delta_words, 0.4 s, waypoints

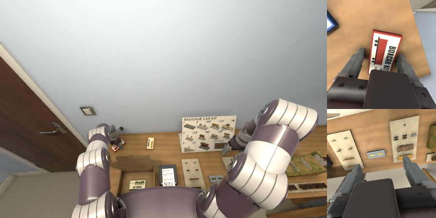R 410 662 320, 0 100 0, 100 0 6, 94. L -384 902 499, 0 100 0, -79 0 61, 76. Base. Camera 917, 0 69 72, 100 0 0

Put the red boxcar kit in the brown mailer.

R right 0 tipaway 0 L left 1 tipaway 0 close 38 B500500500
